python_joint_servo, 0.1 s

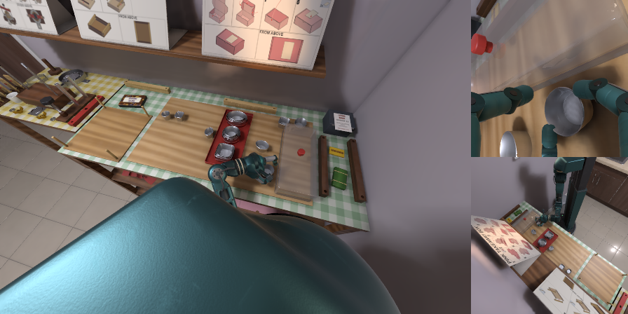R joints -69 1 116 -90 -91 -117, 388 187 58, 71 -29 -64, -60 24 -76, 52, tips 0 -28 150, 32 19 152, -32 19 152. Torso joints 532. Base. Head 49 59. Camera 75 51 651, 34 39 -85, 75 -66 0
arm.servo_j([-1.209, 0.012, 2.029, -1.578, -1.591, -2.039])
arm.gripper.move(0.052)
arm.move_thumb(0.000, -0.028, 0.150)
arm.move_index(0.032, 0.019, 0.152)
arm.move_middle(-0.032, 0.019, 0.152)
torso.move(0.532)
base.move(0.000, 0.000, 0.000)
head.move(0.852, 1.025)

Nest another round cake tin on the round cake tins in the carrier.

arm.servo_j([-1.209, 0.023, 2.033, -1.579, -1.591, -2.055])
arm.gripper.move(0.043)
arm.move_thumb(0.000, -0.036, 0.153)
arm.move_index(0.031, 0.018, 0.153)
arm.move_middle(-0.030, 0.018, 0.153)
head.move(0.850, 1.025)
